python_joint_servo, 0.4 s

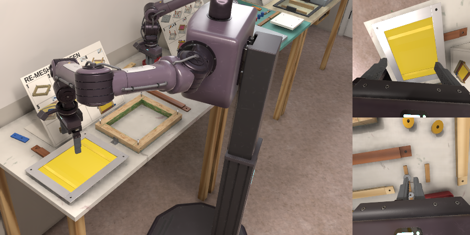R joints 94 65 -122 92 -62 1 -134, 454 -398 87, 0 0 -100, 94 -33 0, 10. L joints 110 58 -126 106 -69 5 10, 451 304 166, 0 0 -100, 81 -59 0, 110. Torso joints 824. Base. Camera -220 1226 1131, 24 -76 -61, -93 -35 7
right.servo_j([1.649, 1.132, -2.126, 1.602, -1.079, 0.017, -2.338])
right.gripper.move(0.010)
left.servo_j([1.923, 1.012, -2.208, 1.857, -1.197, 0.080, 0.175])
left.gripper.move(0.110)
torso.move(0.824)
base.move(0.000, 0.000, 0.000)

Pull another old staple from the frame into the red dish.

right.servo_j([1.630, 1.145, -2.146, 1.292, -1.066, 0.157, -2.621])
right.gripper.move(0.000)
left.servo_j([1.923, 1.011, -2.208, 1.856, -1.197, 0.080, 0.175])
